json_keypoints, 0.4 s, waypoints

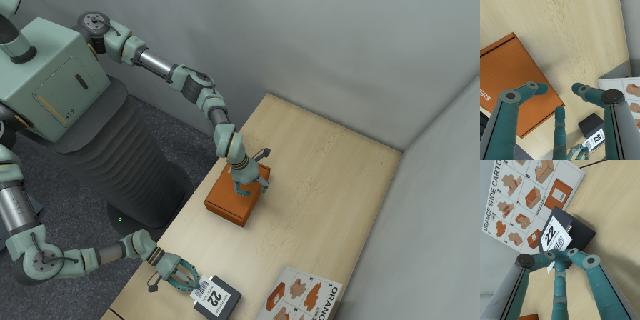R 644 -282 77, 92 -9 -37, -37 4 -93, 0, tips 0 -9 146, 6 4 146, -6 4 146. L 686 79 201, 34 0 -94, 94 0 34, 44, tips 0 30 146, 26 -15 146, -26 -15 146. Base. Camera 846 -259 1111, -25 40 -88, 88 47 -4
{"right": {"points": [533.3, -272.2, 121.8, 648.0, -282.8, 86.6, 640.6, -282.1, 68.1], "thumb": [0.0, -8.7, 146.3], "index": [5.9, 3.8, 145.9], "middle": [-5.8, 3.6, 146.1]}, "left": {"points": [644.9, 78.3, 314.0, 716.2, 78.7, 212.3, 656.0, 78.7, 190.3], "thumb": [0.0, 30.0, 146.5], "index": [25.8, -15.2, 146.2], "middle": [-25.9, -15.1, 146.3]}, "base": [0.0, 0.0, 0.000]}

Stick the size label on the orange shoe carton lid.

{"right": {"points": [533.9, -272.3, 131.2, 648.5, -282.9, 95.8, 641.1, -282.2, 77.2], "thumb": [0.0, 1.9, 141.0], "index": [-6.3, -3.9, 137.7], "middle": [7.1, -4.0, 137.3]}, "left": {"points": [644.8, 78.4, 314.0, 716.2, 78.9, 212.3, 655.7, 78.8, 190.2], "thumb": [0.0, 30.2, 146.5], "index": [26.1, -15.4, 146.2], "middle": [-26.4, -15.5, 146.2]}, "base": [-0.1, 0.0, 0.000]}
